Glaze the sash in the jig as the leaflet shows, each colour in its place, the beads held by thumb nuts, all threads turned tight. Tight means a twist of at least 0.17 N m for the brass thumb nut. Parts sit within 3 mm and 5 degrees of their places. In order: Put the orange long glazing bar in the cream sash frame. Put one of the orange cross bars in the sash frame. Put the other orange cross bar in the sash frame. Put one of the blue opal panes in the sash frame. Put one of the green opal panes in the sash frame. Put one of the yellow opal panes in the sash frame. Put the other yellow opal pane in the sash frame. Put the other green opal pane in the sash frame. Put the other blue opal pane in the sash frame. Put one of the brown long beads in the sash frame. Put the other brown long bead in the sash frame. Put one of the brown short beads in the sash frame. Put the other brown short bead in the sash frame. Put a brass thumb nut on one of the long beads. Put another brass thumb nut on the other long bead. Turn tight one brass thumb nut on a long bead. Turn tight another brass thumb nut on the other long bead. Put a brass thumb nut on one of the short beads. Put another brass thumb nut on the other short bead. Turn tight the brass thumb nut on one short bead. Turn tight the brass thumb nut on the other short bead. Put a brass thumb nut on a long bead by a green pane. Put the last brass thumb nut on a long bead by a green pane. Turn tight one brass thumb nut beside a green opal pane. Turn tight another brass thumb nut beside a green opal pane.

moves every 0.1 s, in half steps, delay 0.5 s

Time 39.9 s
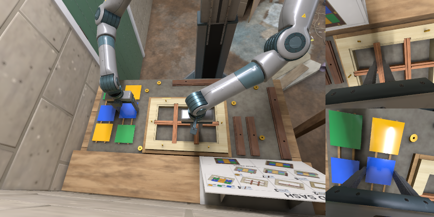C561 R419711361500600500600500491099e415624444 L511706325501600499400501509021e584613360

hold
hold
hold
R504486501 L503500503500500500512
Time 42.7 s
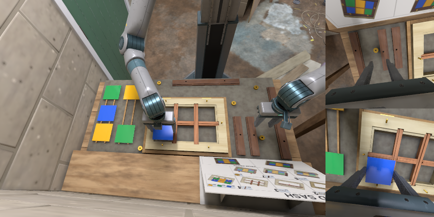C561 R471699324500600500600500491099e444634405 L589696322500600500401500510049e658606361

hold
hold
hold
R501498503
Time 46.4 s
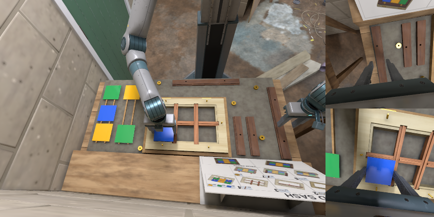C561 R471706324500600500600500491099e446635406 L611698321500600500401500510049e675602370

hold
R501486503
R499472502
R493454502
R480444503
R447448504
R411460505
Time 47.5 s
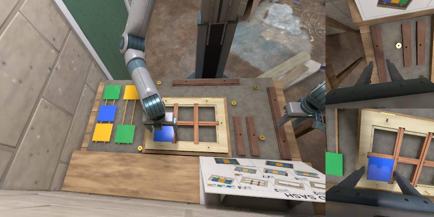C561 R470700324500600500600500491110e444634405 L611698321500600500401500510049e675602370

R332512509
R358516508
R400514505
R438508505 L501500503
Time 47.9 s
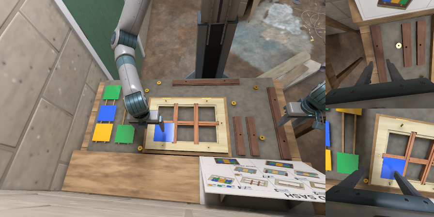C561 R452695325500600500600500491110e435629408 L611698321500600500401500510049e675602370

hold
R488498504
hold
hold
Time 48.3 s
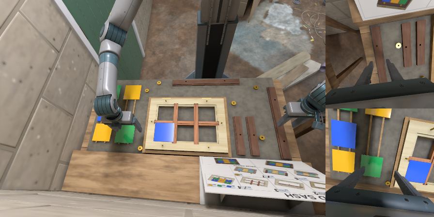C561 R424697326501600500600499492110e425623411 L611698321500600500401500510049e675602370

hold
hold
hold
hold
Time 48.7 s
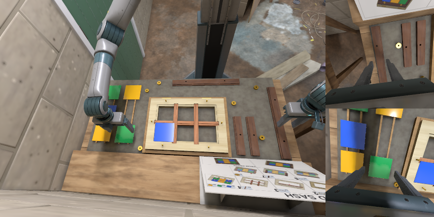C561 R417698326501600500600499492110e424621411 L611698321500600500401500510049e675603370

hold
hold
R504498501
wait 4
R504504501
R506514500
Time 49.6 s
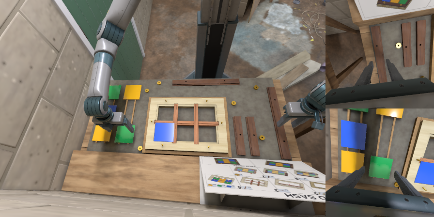C561 R416698326500600500600500491110e424621411 L611698321500600500401500510049e675603370

R506530500500502500500
R506542500
R504548501
R504548501
R501538503
R499528502
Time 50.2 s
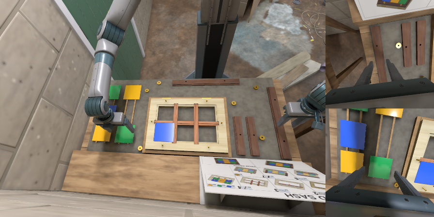C561 R417699326500600500600500491110e424621411 L611698321500600500401500510049e675603370

R499516502
R501508503
R502502501
hold
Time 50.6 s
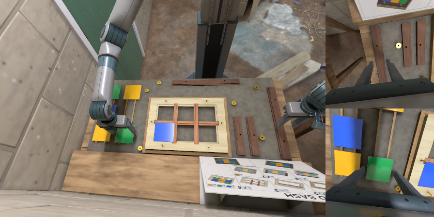C561 R418707326501600500600499491110e427623409 L611698321500600500401500510049e675603370

hold
hold
R501496503499500502460
R501496503499500502460
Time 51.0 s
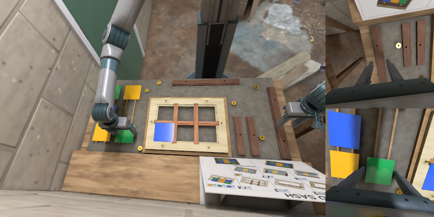C561 R417711326500600500600500491110e429624409 L611698321500600500401500510049e675603370

R501498503500500500460
R499498502500500500490
R501498503500500500490
R501498503500500500490
hold
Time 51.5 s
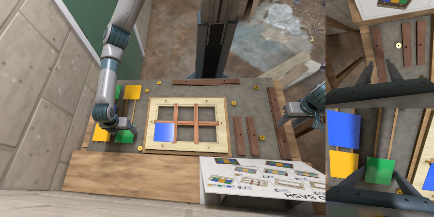C561 R418711326500600500600500491102e429624408 L611698321500600500401500510049e675603370

hold
hold
hold
R501486503
R501472503
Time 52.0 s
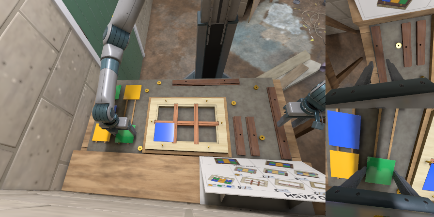C561 R418711326500600500600500491099e429625409 L611698321500600500401500510049e675603370

R502444501
R505422504
R520420510
R541436522
R579458539
R614474554
R644484567
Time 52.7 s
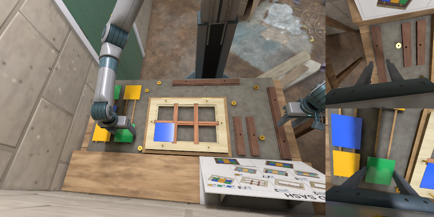C561 R418706326500600500600500491099e428624409 L611698321500600500401500510049e675603370

R662494574e522542543
R671504580
R672512578
R655518571
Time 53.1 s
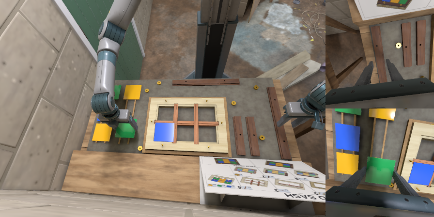C561 R425697329499600500600501491099e424623414 L611698321500600500401500510049e675603370

R633520561
R594516544
R558510528
R529504515
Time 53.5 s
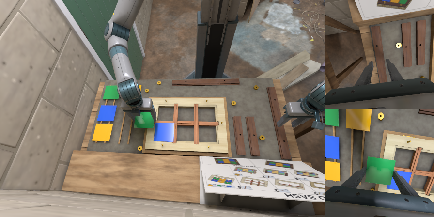C561 R451696340499600500600501491099e427630422 L611698321500600500401500510049e675602370

hold
hold
hold
hold
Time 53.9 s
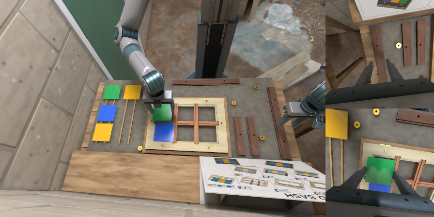C561 R471699349499600500600501491099e434637426 L611698321500600500401500510049e675602370

hold
hold
hold
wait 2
R497498501
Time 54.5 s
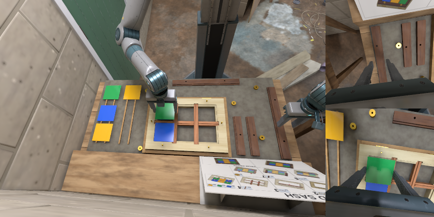C561 R473699350500600500600500491099e436638426 L611698321500600500401500510049e675602370

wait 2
R499504502
R499512502
R499520504
R499524504
R501522503
R502518501
R502514501
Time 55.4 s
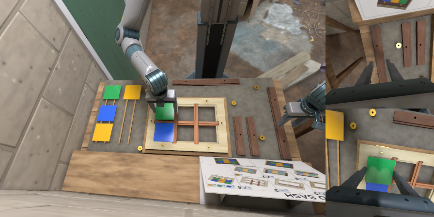C561 R473700350500600500600500491099e436638426 L611698321500600500401500510049e675602370

R499510502
hold
hold
hold
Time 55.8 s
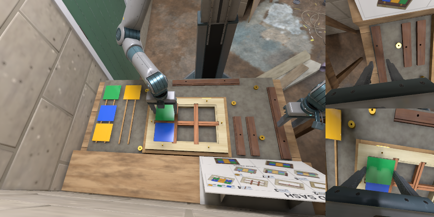C561 R473704350500600500600500491099e436639427 L611698321500600500401500510049e675602370

hold
R499498502500500500511
hold
hold
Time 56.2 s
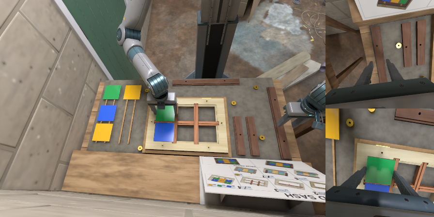C561 R473706350500600500600500491099e437640427 L611698321500600500401500510049e675602370

hold
hold
hold
R501486503
R499472502
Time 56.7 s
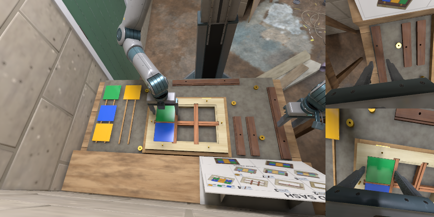C561 R473706350500600500600500491110e437640427 L611698321500600500401500510049e675602370

R495454507498504499500
R486444514500512500500
R463450531500534500500
R435464553500556500500
R405478577500584500500
R383484595500604500500
R370492607500616500500
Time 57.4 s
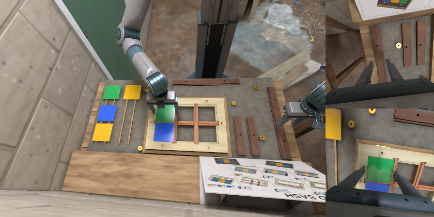C561 R473702350500600500600500490110e436639427 L611698321500600500401500510049e675602370

R365498609500620500500
R362506610500622500500
R365512607502620501500
R377516599501610503500
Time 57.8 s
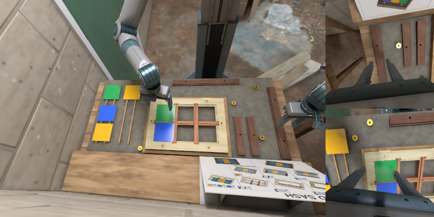C561 R464696357500600500594500465110e431638436 L611698321500600500401500510049e675602370

R395516584501592503500
R425512562501566503500
R455508539501540503500
R480504518501520503500
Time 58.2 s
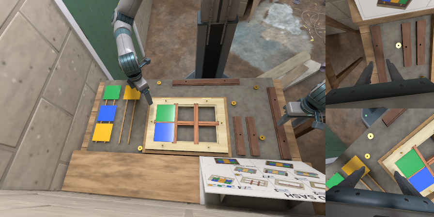C561 R443695374501600499552499414110e427637458 L611698321500600500401500510049e675603370

hold
hold
hold
hold
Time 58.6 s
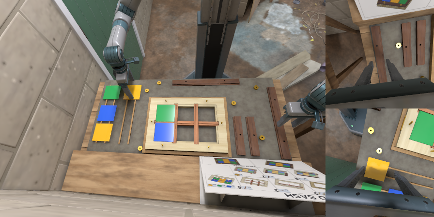C561 R425698389501600499499499400110e430637474 L611698321500600500401500510049e675603370

hold
hold
hold
R502506501
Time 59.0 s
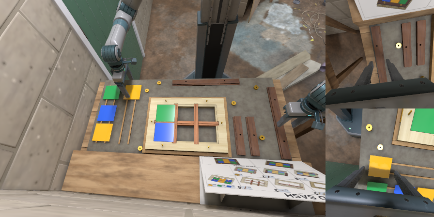C561 R423698391500600500490500401110e431638475 L611698321500600500401500510049e675603370

R504516501
R504532501500498500500
R504544501
R502550501
R502548501
R502538501
R501528503
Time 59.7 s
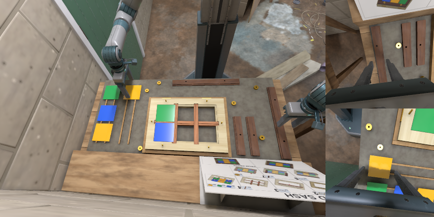C561 R423700391500600500490500400110e432638475 L611698321500600500401500510049e675603370

R501516503
R501510503
hold
hold
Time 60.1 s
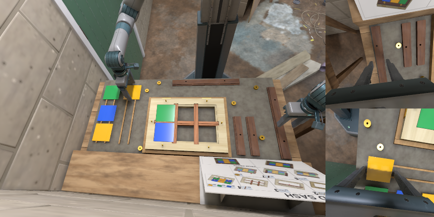C561 R423708391500600500491500400110e434640475 L611698321500600500401500510049e675603370

hold
R499498502500500500460
R499498502500500500460
R499498502500500500460
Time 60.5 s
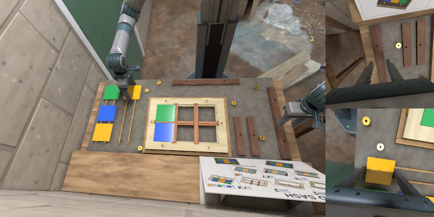C561 R423711391500600500491500400110e435641475 L611698321500600500401500510049e675603370

R500498500500500500490
R500498500500500500490
R502498501500500500490
R501498503
hold
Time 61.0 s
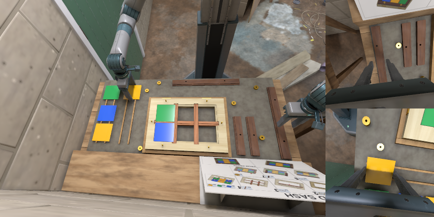C561 R423711391500600500491500400099e435641475 L611698321500600500401500510049e675603370

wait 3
R501486503
R501472503
R500444500
R504424500500498500500
R518424492500490500500
R539440483500478500500
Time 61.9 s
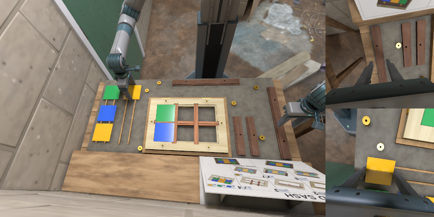C561 R423711391500600500491500400099e435641475 L611698321500600500401500510049e675603370

R574462462500458500500
R607476444501440498500
R634484429501424498500
R649488422501414498500
